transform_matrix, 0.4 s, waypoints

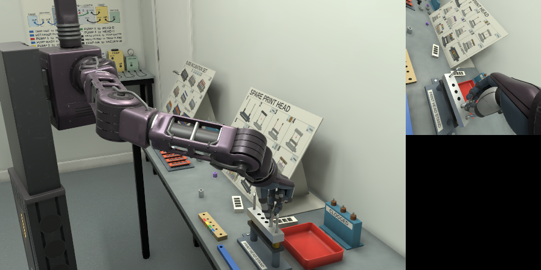R 236 -646 129, 3 -2 -100, 97 26 3, 6, tips 12 30 105, 20 47 105, 5 49 105, -9 36 48, -18 35 43. Base. Camera -289 -1178 559, 53 79 -33, 82 -57 -3
matrix: -0.257 0.966 0.034 0.236 0.966 0.258 -0.024 -0.646 -0.032 0.026 -0.999 0.129; gripper: 0.006; thumb: 0.012 0.030 0.105; index: 0.020 0.047 0.105; middle: 0.005 0.049 0.105; ring: -0.009 0.036 0.048; little: -0.018 0.035 0.043
base: 0.000 0.000 0.000

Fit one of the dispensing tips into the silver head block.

matrix: -0.257 0.966 0.021 0.236 0.966 0.257 -0.020 -0.646 -0.024 0.016 -1.000 0.105; gripper: 0.000; thumb: 0.013 0.038 0.103; index: 0.020 0.046 0.105; middle: 0.005 0.043 0.103; ring: -0.008 0.035 0.048; little: -0.018 0.034 0.044
